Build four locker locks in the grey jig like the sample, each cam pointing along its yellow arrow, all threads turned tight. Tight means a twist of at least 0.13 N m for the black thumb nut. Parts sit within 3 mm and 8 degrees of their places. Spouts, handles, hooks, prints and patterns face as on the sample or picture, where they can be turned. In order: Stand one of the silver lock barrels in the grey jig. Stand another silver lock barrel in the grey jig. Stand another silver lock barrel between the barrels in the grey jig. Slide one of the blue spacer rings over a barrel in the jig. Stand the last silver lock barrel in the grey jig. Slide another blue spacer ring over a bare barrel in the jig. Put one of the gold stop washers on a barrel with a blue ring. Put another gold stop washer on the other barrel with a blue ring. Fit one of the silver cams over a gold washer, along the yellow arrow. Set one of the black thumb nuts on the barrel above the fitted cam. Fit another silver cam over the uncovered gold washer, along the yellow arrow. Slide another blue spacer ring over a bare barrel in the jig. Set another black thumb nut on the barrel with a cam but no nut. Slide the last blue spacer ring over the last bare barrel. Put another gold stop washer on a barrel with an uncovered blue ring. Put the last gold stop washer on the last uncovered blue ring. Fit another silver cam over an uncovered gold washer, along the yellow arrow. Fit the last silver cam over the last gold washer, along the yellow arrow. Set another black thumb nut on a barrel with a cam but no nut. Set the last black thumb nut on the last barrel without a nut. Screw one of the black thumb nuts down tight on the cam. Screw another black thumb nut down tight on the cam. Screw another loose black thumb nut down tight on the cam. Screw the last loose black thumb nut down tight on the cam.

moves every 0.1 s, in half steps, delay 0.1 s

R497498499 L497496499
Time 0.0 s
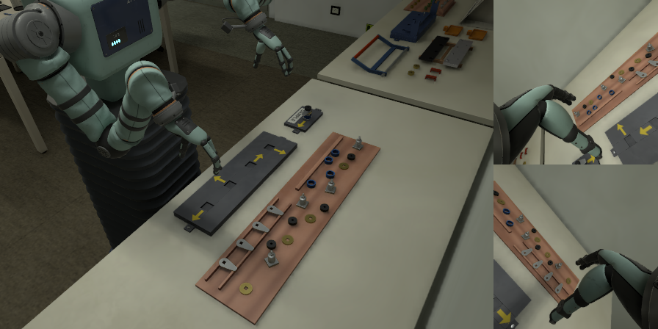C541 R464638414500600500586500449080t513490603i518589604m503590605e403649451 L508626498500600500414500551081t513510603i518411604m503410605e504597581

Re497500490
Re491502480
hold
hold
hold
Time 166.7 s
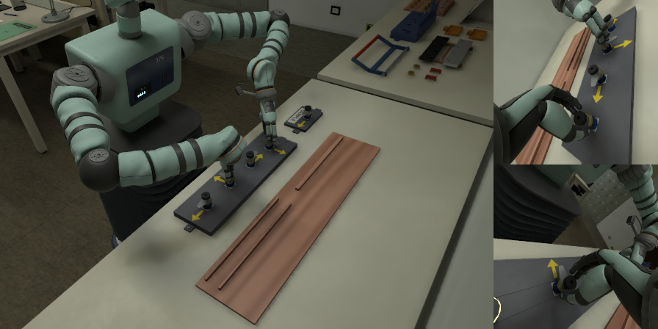C541 R476685456501600501477499597029t513518605i520561605m506560606e420632406 L506685500499600501452498588030t513482604i520440605m505439605e518633589

R500502500498406501500i500496500 L500500500499406498500i500504500
R498502501497428499500t500503499i500499500m500498499 L499502498501428497500t500501500i500499500m500501500
R498500501497470499500t500508498i499497500m500496499 L497502499501470497500t500497500i500501500m500502500
R497500499497520499500t500512497i499495499m500494498 L496498500502518499500t501492498i499504499m500504498
R496498500497560499500t500508498i499496499m500495499 L497496502502560499500t501487497i499507499m500506498
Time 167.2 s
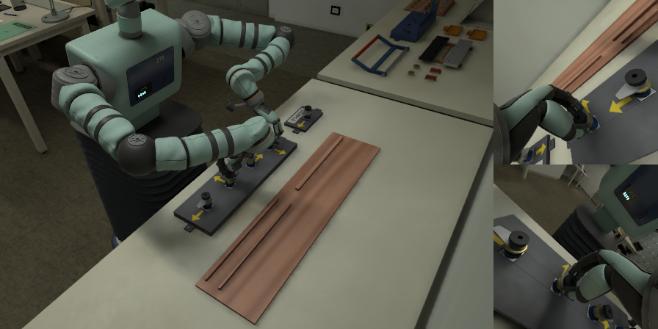C541 R476686456500600501427500569018t513525604i520557605m506555605e429631413 L506686499500600499411500546022t513478604i520443605m506444605e520638578

R495498499500590500500i500496499e442506455 L497498502502590499500t501491498i499504499
R495498499500606500500t501506499 L497498502502606499500t500491498i499505499
R495498499500608500500t502505499i500498500m499497499 L497498502500610500500
R496500500502608499500t502504499i500499500 L498498501501610502500
R497500499502606499500t502503499m500498499 L500498500500606500500
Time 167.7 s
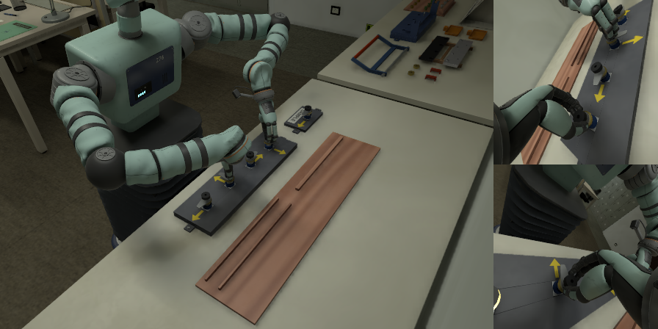C541 R476686456500600499508501600018t512525604i520556605m505554605e410631400 L506686500501600502481499598018t513475604i519445605m506445605e517628594

R497500499500604500500t502502500i499500500m500499500 L502498499498602501500
R496500500500600500500t501501500 L502498499499598503500
R495500503500598500500m500499500 L502496499498598501500t501493498i500504499
R496500505500598500500 L500496500498600501500m499503499
R496498505501600497500t501501500 L497496499500600500500t500494498i500503499
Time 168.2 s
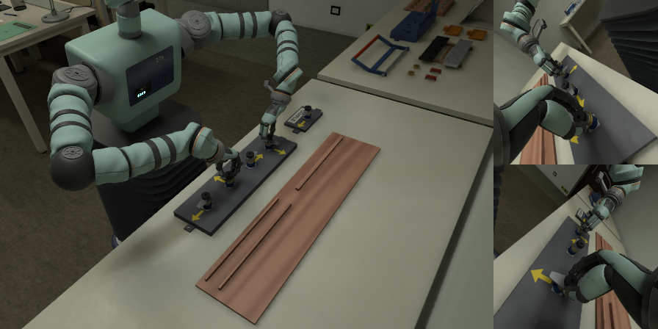C541 R475686456498600499586502550019t512524604i519557605m505555605e403626397 L507686500501600500569499572018t513475604i520445605m506445605e520631584

R498498504501604497500i501500500m500499500 L497498499500604500500
R499498503499608498500t501501500 L498498501502606499500t500492498i499505499m500505499
R502498503499610498500 L498496501502608499500t500490498i499506499m500506499
R502496503499604498500t501500500m500499500 L498496501502604499500t500493498i500505499m500504499
R500496504497584499500t500501500 L498498501501584497500t500498499i500501499m500501499
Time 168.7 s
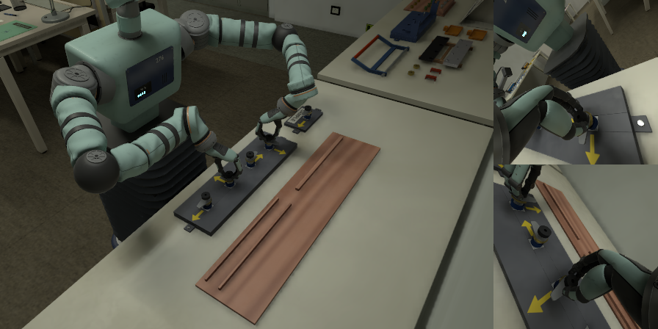C541 R476686457499600502589501454019t512524605i520557605m505555606e418631404 L507686500499600500598500481017t513476604i520445605m505446605e522632561

R499496503495558499500t500499500i499501500m500501500 L498498501501558497500t500501500i500499500m500499500
R499496503497530499500t500499500i499502500m500502500 L498496501502530499500t500501500i500498500m500498500
Rt500498500i500503500m500503500 Lt500501500i500497500m500497500
R498496501t501497500i500503500m500503500 Lt500502500i500497500m500496500
Rt501496500i500504500m500504500 Lt500502500
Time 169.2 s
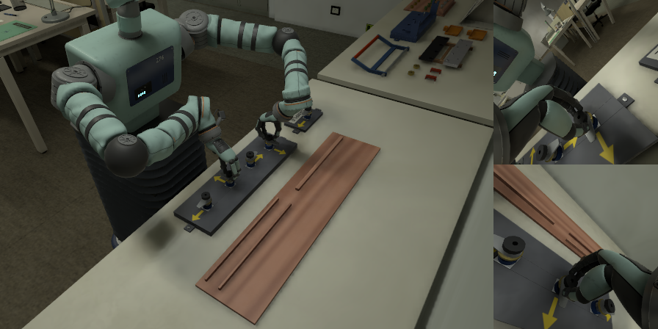C541 R476686457500600501567500426023t512522605i520559605m505557606e426628409 L507686500500600500584500446022t513478604i520443605m505444605e522631555

Rt501496500i500502500 Lt500502500i500498500m500497500
Lt500502500
Ri500499500 L498498501499498498500t500502500i500498500
R498494501500480500500 L498496501499480498500t500502500m501499500
R497492499500456500500 L498492501500456500500
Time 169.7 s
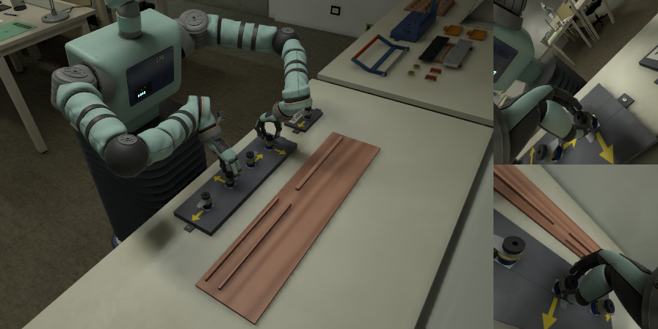C541 R476686457500600500569500427030t513518605i520561605m505561606e425629408 L507686500501600500586499449028t513480604i520440605m505440605e522631557

R496492500500428500500e435522459 L496490500500428500500
R496494500500404500500e417510453 L496492500500404500500
R496494500502394499500 L497494502498394501500
R496496500502392499500 L497496502498392501500t500501501
R497498499502392499500 L497498502498392501500
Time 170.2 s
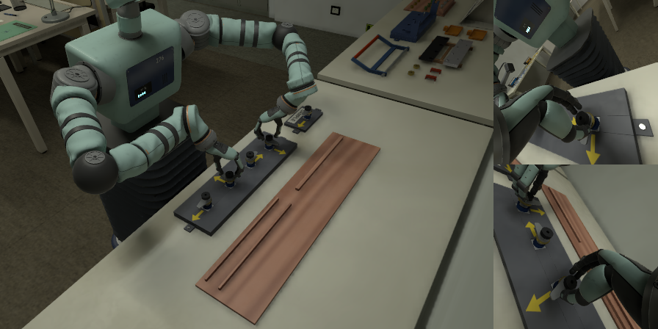C541 R475685457499600500600501499030t513518605i520561605m505561606e405630398 L506685500501600500596499527029t513481604i520439605m506439605e521632577

R499496498502394499500 L498498501498394501500e486478575
R501496497502398499500 L498498501498396501500
R502496496502398499500 L498498501499398498500
R502494499503398501500 L497496502499398498500
R500494500503396501500 L494496501498398501500
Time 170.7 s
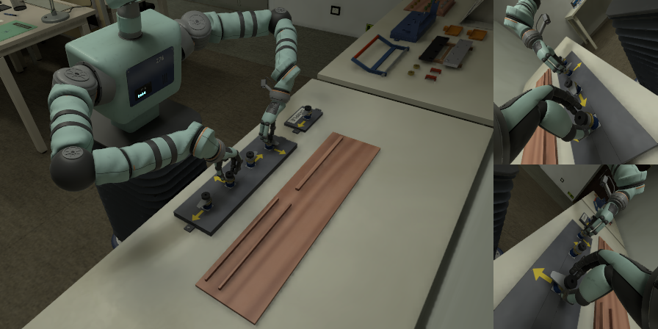C541 R476685456500600499555501583030t513518605i520561605m505561606e406627398 L507685500501600502529498596030t513482605i520439605m506439605e517625593

R498496501502394499500 L493498500498396501500
R499498503502392499500t500501500i500499500m500498500 L499496498497394499500t500499500
R499498503500392500500t500503500i500497500m500497500 L501496497497392499500t500494500i500504500m500505500
R501500502498392501500t500506499m500497499 L501498497499390498500
R500502500498406501500t500503500i500497500m500497500 L499500498499404498500i500504500
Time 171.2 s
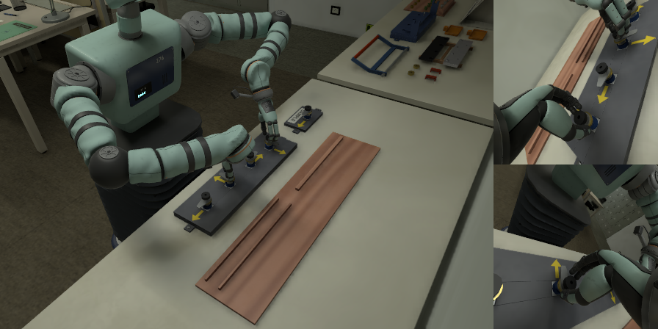C541 R476685456500600501458499591027t513519605i520559605m505559606e425631409 L506685500499600500435499576026t513480605i520441605m506442605e520633584

R497502499497428499500t500503499m500498499 L499502498501428497500t500498499i500499500m499500500
R496500500497470499500t500507499i500496499m500496499 L497500499502470496500t500495498i500501500m499502499
R496500500498518501500t500501500i500499500m500499500 L496498500501518497500t501490497i499503499m500504498
R496498500498560501500t500505499i500497499m500497499 L497500502502560499500
R496498500499590498500t501509497i499495498m500495498e440506456 L497498502503590501500t500496499i500502499m500502499
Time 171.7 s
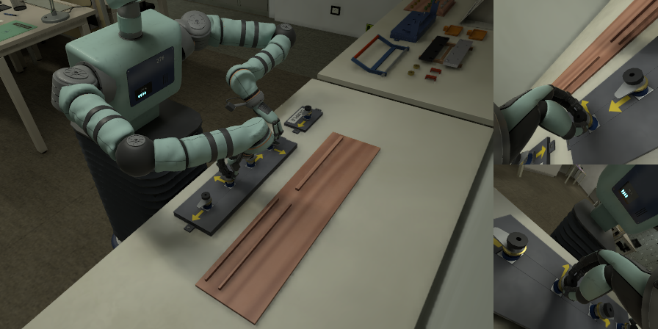C541 R476686456500600500435500576020t513523604i520556605m505556605e427632410 L506686499500600500417501555018t513474603i520443605m505444604e520635581

R497498499499604498500t502512497i499494499m500494498 L497498502501606502500t500496499m500503500
R497498499500608500500t502512497 L498498501500610500500t500494499i500503500
R496498500502608499500i500494499 L498498501500608500500t500493498m500504499
R496498500502604499500 L500498500498602501500t501491497i499504499m500505498
R497500499500600500500t501507498i500496499m500497499 L502498499498598501500i499504499
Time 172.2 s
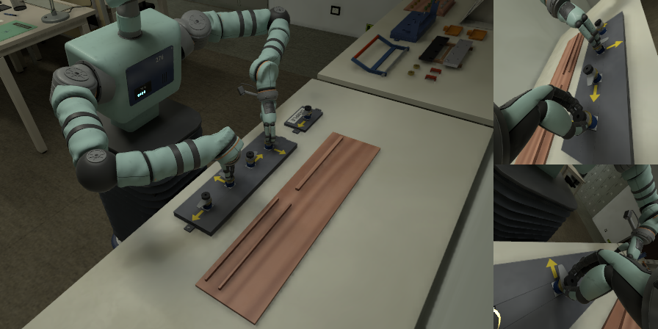C541 R476686456500600499528501596017t513525604i520555605m505554605e407630399 L506686500501600502500498600018t512474604i520443605m505444605e517625593

R497500502500598500500t501506498i499497499 L502498499498598501500t501489497i499506499m500506498
R495498503500598500500t501503499i499498499m500498499 L500498500499598503500
R496498505502598499500m500498500e489522497 L499496498500600500500
R498500504501598497500t501505499i500497499 L497496499500600500500
R499498503499604498500t502510498i500496499m500496499 L497498499502602499500
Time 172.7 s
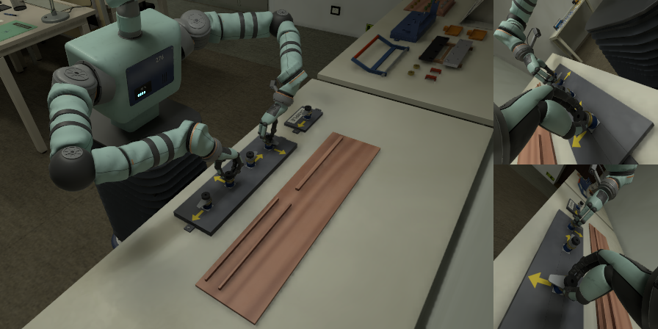C541 R475686457498600500594501535018t512524604i520555605m505555605e403630397 L507686500501600500581500559017t513474604i519444605m505445604e521630581

R499498503499608498500t502512497i499495499m500495498 L497498499502606499500
R500498504499610498500 L498498501502610499500
R500496504497606499500t502508498i499496499m500496499 L500498500502606499500t500493498i500503499m500503499
R500496504496586498500t501502500i500499500m500499500 L500498500501586497500t500498500i500501500m500501500
R499496503496560498500t500499500i501501500m500501500 L498498501501560497500t500501500i500499500m500499500
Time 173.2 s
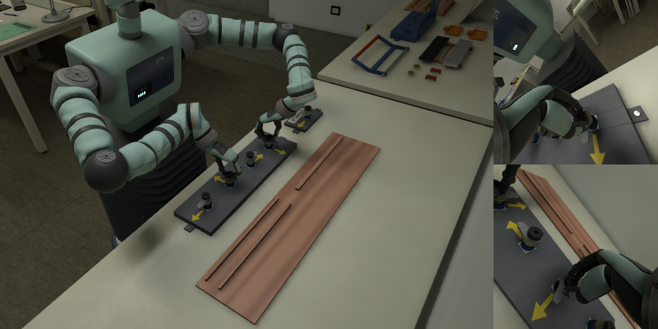C541 R476686457499600501581501441017t513525604i520555605m506554605e422632407 L507686499500600500594500465018t513474604i520444605m505445605e522631558

R499496503497534499500t500499500m500502500 L498498501502532499500t500501500i500499500m500499500
Rt500498500i500502500m500502500 Lt500501500i500498500m500498500
Rt500498500i500503500m500503500 L498498501501502497500t500502500i500497500m500497500
Rt500497500i500503500m500503500 Lt500503500i500497500m500496500
Rm500503500 L497496502500500500500
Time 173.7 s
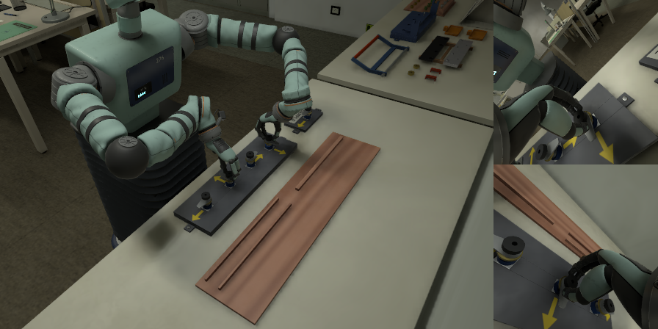C541 R476686457500600500566500425023t512522604i520558605m506558605e426629409 L507686499501600500584499446023t513477604i520441605m505442605e522630555

Rt500497500 Lt500503500m500499500
R498496501500496500500t501498500i500501500 L498498501500496500500t500503500
R498496501500478500500i500501500m500501500 L498496501500476500500m500499500
R496494500500452500500 L498492501500452500500
R495492499500424500500t500499500 L498490501500424500500
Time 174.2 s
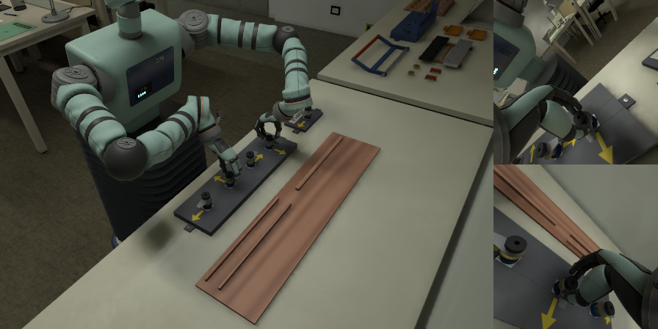C541 R476686457500600500575500434029t513519604i521560605m506560605e421632406 L507686500500600500591500458029t512481604i520440605m505440605e522630559

R495492499500404500500i499501500 L497492502500404500500
R496494500502394499500 L497494502500394500500e497496585
R497498499502390499500 L497496502497392499500
R497498499502390499500 L498498501497392499500t500501500
R499496498503392501500 L498498501498392501500
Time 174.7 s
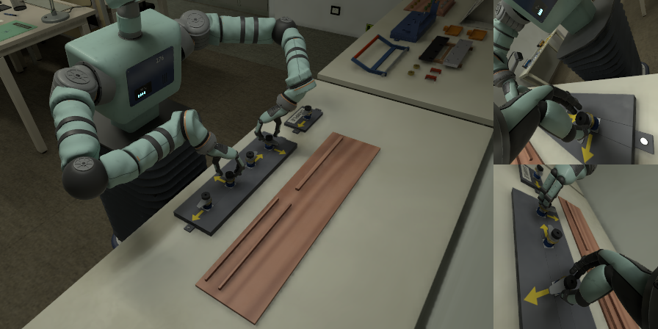C541 R475685457499600499597501522030t513518604i520561605m506561605e402631397 L506685500501600501588499548030t512481604i520440605m505439605e521629582

R501496497503394501500 L498498501498392501500
R502496496502398499500 L497498502500396500500
R502494499503400498500 L497496502500400500500
R500496500502400499500 L496496500497402499500
R498496501502396499500 L496498500497398499500
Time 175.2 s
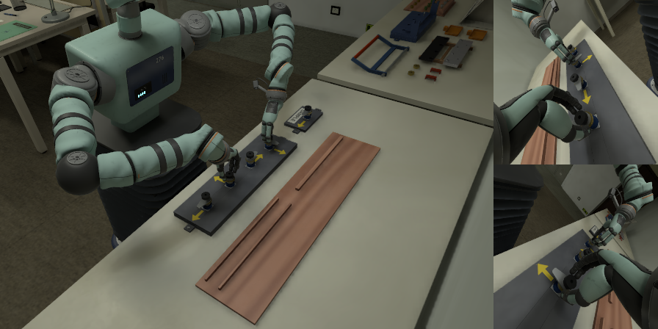C541 R476685456500600500535500594030t513518604i520561605m506561605e408631399 L506685500500600502508498600030t512482604i520440605m505439605e517623593

R499496503500394500500 L497496499498394501500i500501500
R501498502500392500500t500504500i500496500m500496500 L501496497497390499500t500496500i500505500m500504500
R500500500498392501500 L501500497499390498500
R498502501498408501500t500504500m500496500 L499500498501408497500m500504500
R498504501497432499500t500501500i501500500m499500500 L497500499501432497500t500499500i501500500m500501500
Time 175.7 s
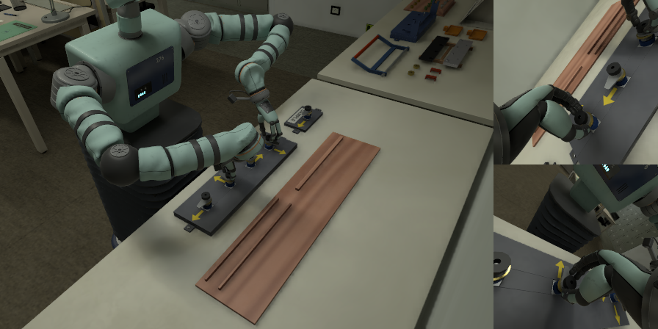C541 R476685456500600501440499580024t513521604i520558605m506557605e428632412 L506686500499600500420499560024t513479604i520444605m505442605e521633579

R498502501497474499500t500504500i500498500m500498500 L497500499501476497500t500497500i500502500m500501500
R496498500497524499500t501509498i500496499m500496499 L498498501501524497500t501493498i499504499m500503499
R494496501498564501500t501513497i499494499m500494498 L497498502502562499500t501487497i499507498m500506498
R496496500500592500500i499494499 L497498502502592499500i499507498e484472576
R497498499500606500500i499494499m499494498 L497498502501606502500
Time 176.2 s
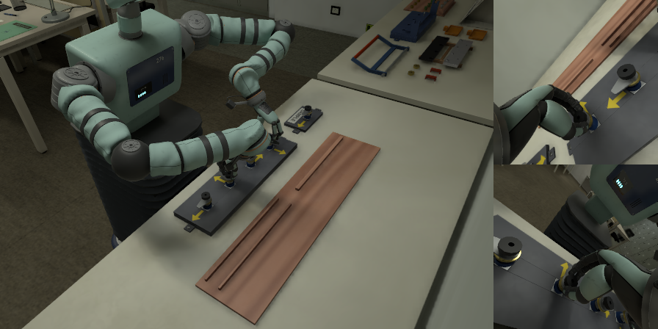C541 R476686456500600500450500587018t513525604i520556605m506556605e422634407 L506686499500600500428500570018t513475603i520445605m505444604e519631586

R496498498500610500500t501511497i499493498m499493498e422498453 L497498502501610502500m500505499
R496498500500604500500t501510497 L498498501498606501500
R496498500501598497500t501509498i500495499m500495499 L501498502498600501500
R497498499499598498500t501508498i500496499m500496499 L503498501498596501500
R496498500500600500500t501507498i500497499m500497499 L502498499498598501500t500492498
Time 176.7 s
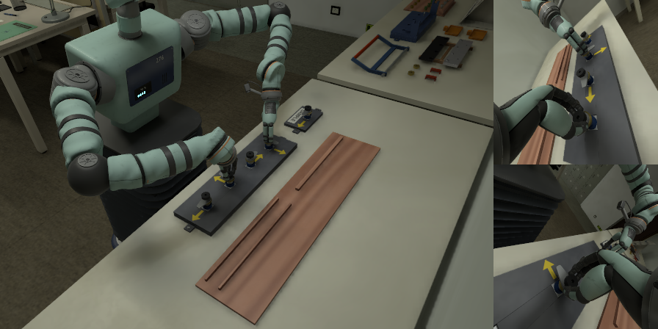C541 R476686456500600499545501589017t512525604i520555605m505555605e405630398 L506686500501600501519498598017t513475604i520446605m505444605e518622591

R497498502502602499500t501505499m500498500 L500498500498602501500t500493498i499505499m500504499
R498500504502602499500t501504499i499498499 L500496500498604501500
R498500504500604500500i499498500 L499496498500604500500t500494499m500503499
R499498503499608498500 L499498498502606499500t500495499i499504499
R500496504498610497500t502505499i500497500m500497499 L500498500502608499500t500495499
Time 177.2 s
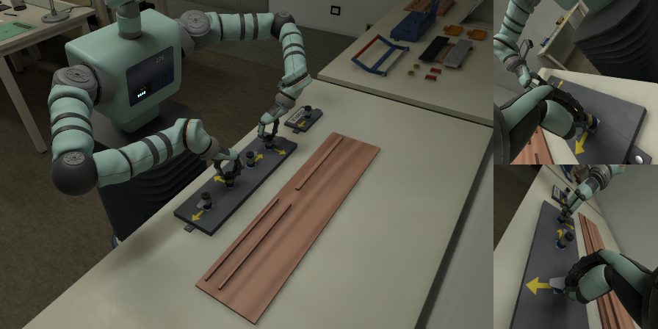C541 R475686456498600500599502512018t512524604i520556605m505555605e406631398 L507686500500600500592500539018t513476604i520446605m505444605e522629575

R500498504499610498500 L500498500500608500500t500495499i500503499m500502499
R500498504499602498500t501503499i500498499m500498499 L500498500501602497500t500497499i500502499e500492412
R499496503496580498500t500501500i499500500m500499500 L500496500501580497500t500499500i500501500m500501500
R499496503497556499500t500499500i500501500m500501500 L498496501501556497500t500501500i500499500m500499500
R499496503497530499500t500499500i500502500m500502500 L498498501501528497500t500501500i500498500m500498500
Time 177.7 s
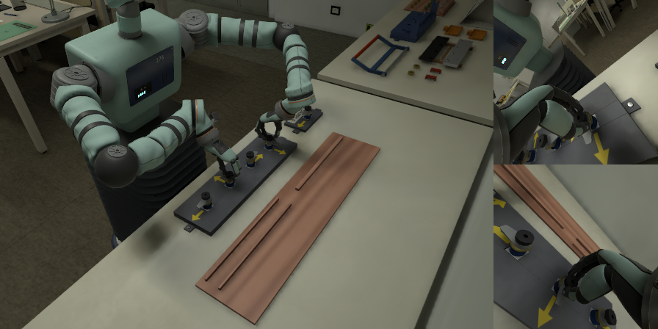C541 R476686457500600501572500431019t512523604i520555605m505555605e424631409 L507686500500600499588500453019t513477604i520445605m505444605e522628556

Rt500498500i500503500m500503500 Lt500502500i500498500m500497500
Rt500498500i500504500m500503500 Lt500503500i500497500m500497500
Rt500497500m500504500 Lt500503500i500497500m500497500
Rt500497500i500502500 Lt500503500i500496500
R498496501500490500500 L497496499500492500500
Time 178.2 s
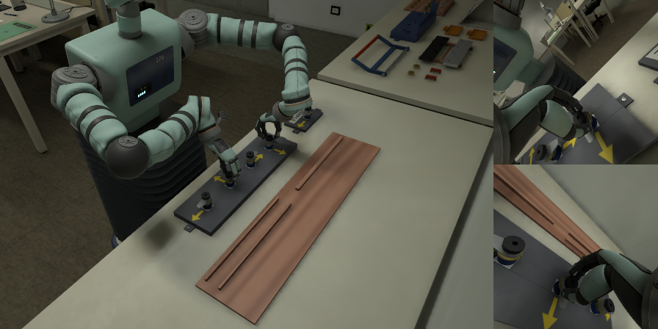C541 R476686457500600500566500425027t512520604i520560605m505560605e426630410 L507686500500600500585499447026t513480604i520442605m505440605e522628555

R497494499501470502500t501498500i500501500 L496492500500470500500t500502500
R496494500501446502500 L497492502500444500500
R496492500502418499500 L497492502500418500500
R496494500502398499500 L497494502500400500500
R496496498500392500500 L497496502500392500500
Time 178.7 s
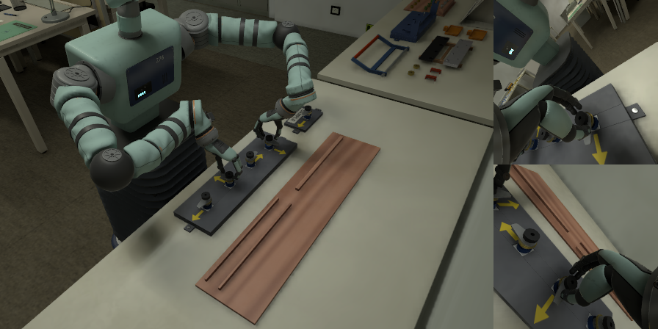C541 R476685457499600500594501467030t513518604i520561605m505561605e410634401 L507685500501600500600499494030t513482604i520439605m505440605e522629568

R496496498500390500500 L498496501498392501500
R497496499502392499500 L498498501498394501500e488480579
R499498498503396498500 L498498501498396501500
R501496497504398500500 L498498501499396498500
R501494497503400501500 L497498502499398498500
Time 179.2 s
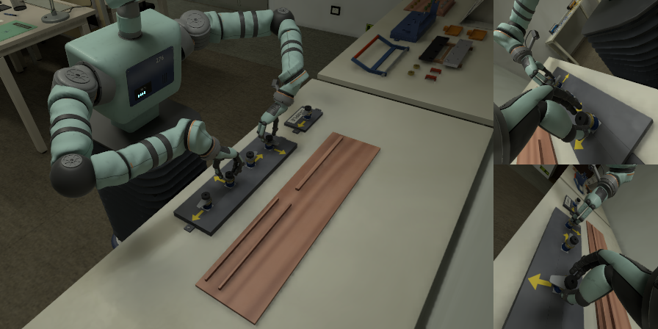C541 R475685456499600499578502563030t513518604i520561605m505561605e402629397 L507685500501600501557498582030t513482604i520439605m505440605e519622589

R500494500502402499500 L494496501498402501500
R501496502502402499500 L493496500498406501500e495510512
R501498502502400499500 L496498500500402500500e500542496
R499498503502394499500t500501500i500499500m500498500 L499498498497394499500t500499500i500501500
R499498503500392500500t500505500i500496500m500495500 L501498497496390498500t500496500i500505500m500504500
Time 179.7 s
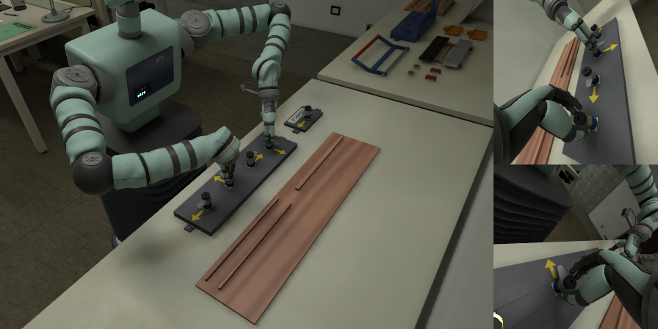C541 R476685456500600500494500600030t513518604i520561605m505561605e417633404 L506685500499600502467498594030t513482604i520439605m505440605e518626590

R500500500498394501500 L501498497499392498500
R500502500498410501500i500496500 L500500500501410497500t500496500i500504500
R498502501497434499500t500503500i500499500 L497500499501434497500t500499500i500501500m500500501
R496500500497480499500t500508498i500496499m500496498 L497500499501480497500t500495499i500502499m500502499
R496498500497528499500t501512497i499494499m500494498 L497500502502528499500t501490498i499504499m500504499
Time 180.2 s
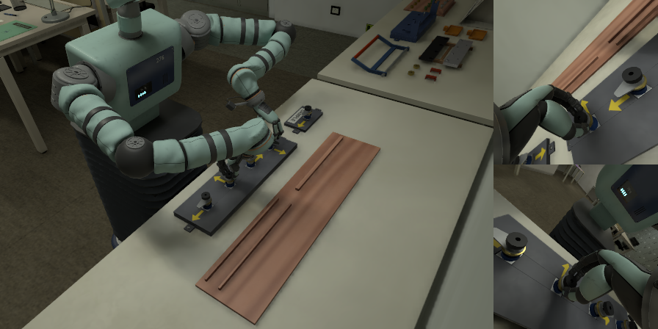C541 R476686456500600501425499566021t513523604i520557605m505556605e430632414 L506686499500600499410500543022t513478604i520444605m505443605e521633575

R496498500498568501500 L497498502502568499500t501487497i499506499m500506498
R496498500500596500500t501511497i499494499m500494499e438508453 L497498502502594499500t500490497
R496498500500608500500 L497498502500606500500t500490497i499507498m500507498
R495498499500608500500t501509498i500495499m500496499 L497498502501610502500
R496500498500604500500t501507498i500497499m500497499 L498498501500606500500
